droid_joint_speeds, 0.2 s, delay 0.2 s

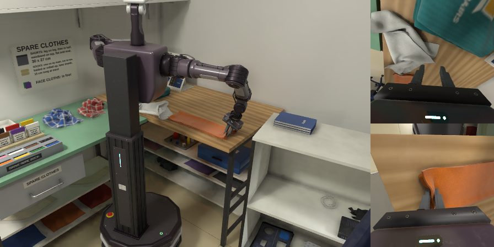R joints 75 99 -110 105 -49 12 -70, 303 -435 817, 9 33 -94, 25 91 34, 11. L joints 94 50 -98 92 -70 11 48, 543 191 971, 9 -30 -95, 99 7 8, 39. Torso joints 750. Base. Camera -1291 -853 1661, 83 36 -43, 41 -91 2

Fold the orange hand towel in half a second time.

[0.05, 0.10, 0.16, 0.23, -0.21, -0.16, 0.11, 0.95, 0.00, 0.02, 0.01, 0.03, 0.00, -0.01, 0.02, 0.64, 0.001, 0.000, 0.000, 0.00]
